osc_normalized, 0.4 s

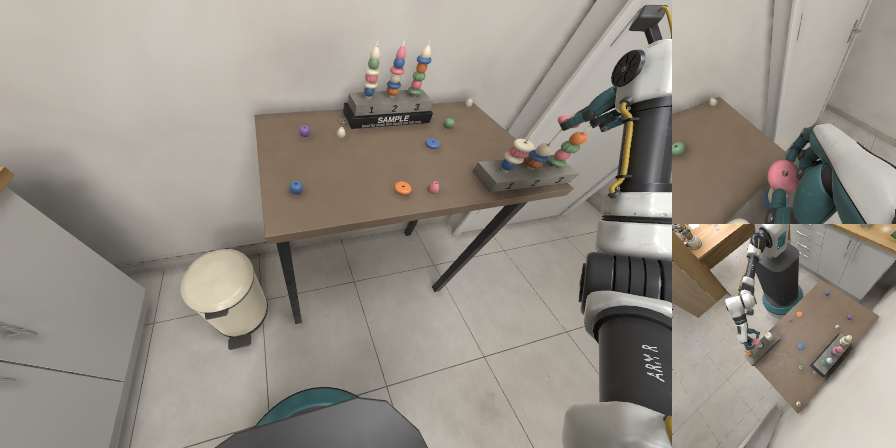R 573 -651 154, 43 18 -89, 40 -92 0, 21, tips 17 21 107, 17 71 108, 6 44 66, -10 41 59, -21 41 53. Base. Head -14 37. Camera 206 -26 409, 59 -19 -79, -24 -97 6

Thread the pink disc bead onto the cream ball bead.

[0.000, 0.001, -0.266, 0.009, -0.013, -0.001, 0.86, 0.000, 0.000, 0.000, 0.000, 0.000, 0.000, 0.000, 0.000, 0.000, 0.000, 0.000, 0.000, 0.000, 0.000, 0.000, 0.000, 0.000, 0.000, 0.000, 0.000]
